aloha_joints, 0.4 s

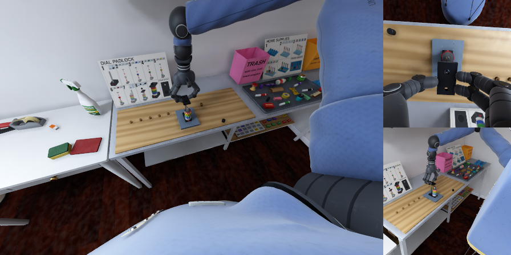R joints 116 29 -116 112 -70 16 75, 706 -106 151, -1 1 -100, -9 100 1, 34, tips 0 -30 159, 15 26 160, -15 27 160. Torso joints 629. Base. Camera 130 -20 637, 60 -13 -79, -21 -98 0
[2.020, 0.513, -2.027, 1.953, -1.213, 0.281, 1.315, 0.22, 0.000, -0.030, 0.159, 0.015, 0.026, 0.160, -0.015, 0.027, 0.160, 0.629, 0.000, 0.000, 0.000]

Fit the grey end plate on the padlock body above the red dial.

[2.020, 0.520, -2.024, 1.980, -1.211, 0.264, 1.326, 0.13, 0.000, -0.023, 0.156, 0.015, 0.021, 0.158, -0.015, 0.021, 0.158, 0.629, 0.000, 0.000, 0.000]
